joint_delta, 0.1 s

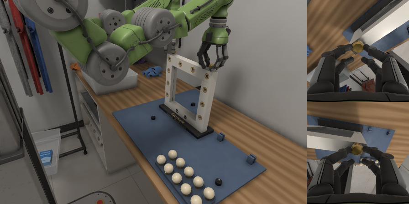R joints -7 33 69 10 122 146 -152, 626 -133 1139, 1 0 -100, 18 -98 0, 25, tips 18 -22 147, 18 19 147, -18 17 146, -18 -17 146. L joints -5 32 60 26 109 160 165, 627 152 1138, 0 0 -100, -62 -78 0, 24, tips 19 20 147, 18 -20 147, -18 -18 146, -18 17 146. Torso joints 798. Base. Camera 40 -646 1391, 46 74 -50, 86 -52 2

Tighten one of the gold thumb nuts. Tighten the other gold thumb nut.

R500501500500499501500481t500533481i500456470m500458470r500542471 L499500501498500500497481t500467480i500547468m500543471r500457470 B500500500
